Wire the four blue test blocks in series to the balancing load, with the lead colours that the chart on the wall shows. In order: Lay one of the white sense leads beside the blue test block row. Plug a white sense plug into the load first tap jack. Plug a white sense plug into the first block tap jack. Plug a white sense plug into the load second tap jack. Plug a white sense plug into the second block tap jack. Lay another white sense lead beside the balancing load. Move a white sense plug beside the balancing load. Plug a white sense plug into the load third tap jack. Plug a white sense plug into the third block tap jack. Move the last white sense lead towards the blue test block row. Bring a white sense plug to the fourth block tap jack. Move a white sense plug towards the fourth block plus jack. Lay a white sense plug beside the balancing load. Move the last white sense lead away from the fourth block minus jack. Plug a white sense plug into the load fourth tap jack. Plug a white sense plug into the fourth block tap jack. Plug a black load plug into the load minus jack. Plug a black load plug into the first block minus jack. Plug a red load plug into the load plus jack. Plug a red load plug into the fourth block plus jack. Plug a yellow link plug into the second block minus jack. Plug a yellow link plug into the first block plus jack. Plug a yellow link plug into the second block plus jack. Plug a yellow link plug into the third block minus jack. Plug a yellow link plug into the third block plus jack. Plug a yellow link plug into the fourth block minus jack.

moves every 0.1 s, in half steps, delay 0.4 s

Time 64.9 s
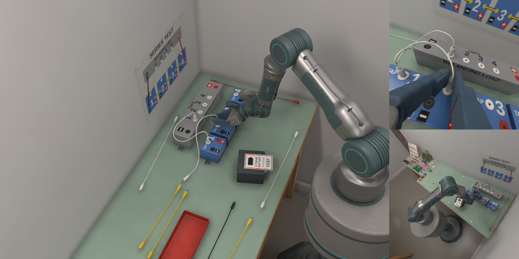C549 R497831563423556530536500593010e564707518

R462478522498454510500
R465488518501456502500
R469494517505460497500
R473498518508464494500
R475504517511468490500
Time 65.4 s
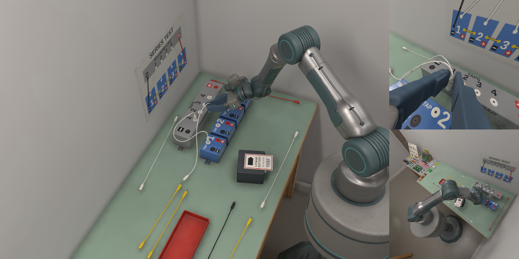C549 R489818568411545501504508600010e571707522

R475508517511472488500
R478514515511480488500
R482522514510486492500
R488528507507492497500
R491530504
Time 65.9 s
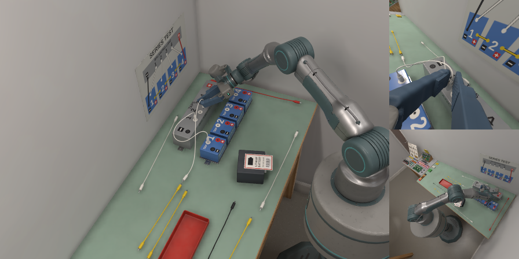C549 R481818573418550473471503596010e569722527

R496518501502500500500
R499506498
hold
hold
hold
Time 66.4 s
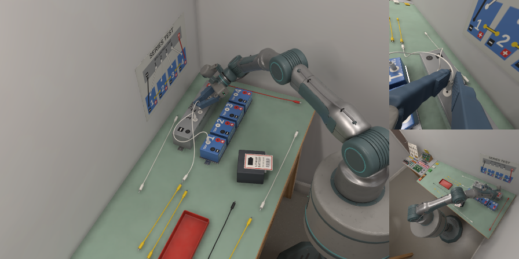C549 R478825577423556469462500592010e566735528

hold
R500502498
R500508500
R502512499
R502512499
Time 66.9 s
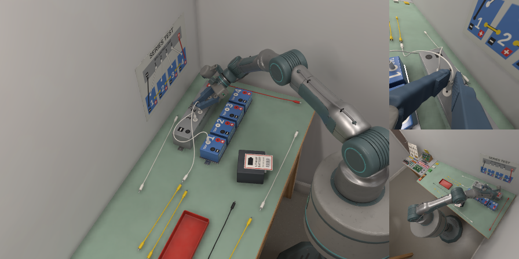C549 R477825577423556469462499593010e566736528

hold
R501500496
hold
hold
R501512496
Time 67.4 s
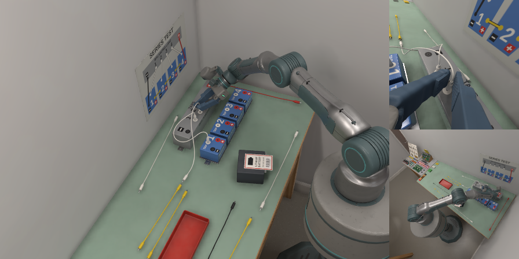C549 R477828577423556469462499592010e566739528

R501524496
R501528496
R501524496
R501528496
R499528496
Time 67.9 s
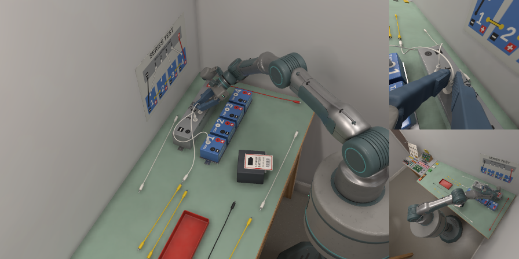C549 R477829577423556469462499592010e566740528

hold
R499520496
R499518496
hold
hold
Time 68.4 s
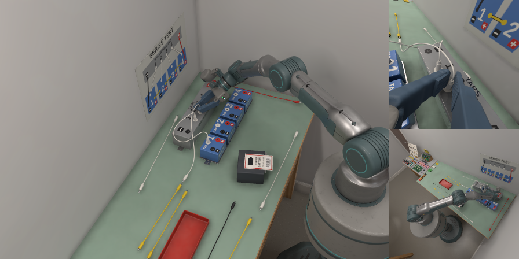C549 R478831577423555469462499592010e566744529

R499512496
R499506496
R499500496
R499496496
hold
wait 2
